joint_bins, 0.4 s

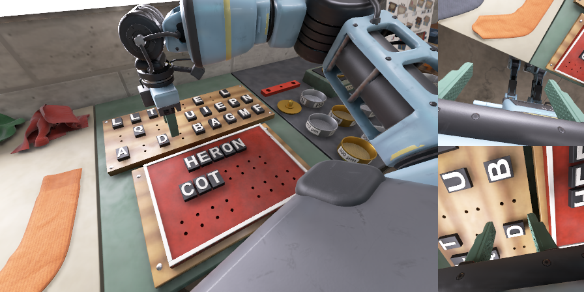R joints 143 32 -104 90 -74 86 -23, 566 -163 868, -1 0 -100, -98 19 1, 50. L joints 169 43 -83 103 -47 115 -108, 378 210 1134, 0 0 -100, 0 -100 0, 110. Torso joints 272. Base. Head -38 48. Camera 216 -48 1171, 53 -41 -74, -61 -79 0

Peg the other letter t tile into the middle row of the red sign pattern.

111 85 132 25 126 139 72 115 128 128 128 128 128 128 128 255 128 128 128 128 128 128
